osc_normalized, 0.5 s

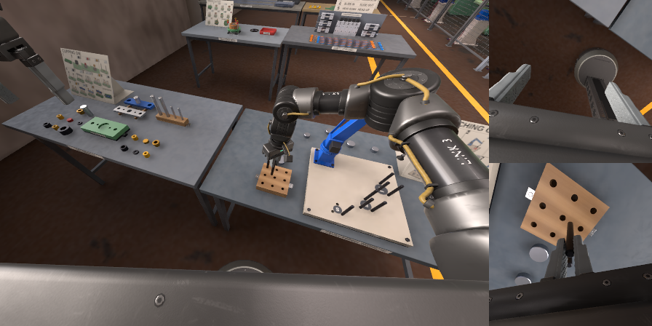R 553 -111 117, 1 0 -100, -47 88 0, 11. L 420 437 491, 0 0 -100, 0 -100 0, 110. Base. Head 2 52. Camera 125 4 671, 61 2 -79, 3 -100 0

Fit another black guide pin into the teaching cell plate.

[-0.287, -0.649, 0.027, 0.002, 0.002, 0.025, 1.00, 0.000, 0.000, 0.000, 0.000, 0.000, 0.000, -1.00, 0.000, 0.000, 0.000, 0.000, 0.000]
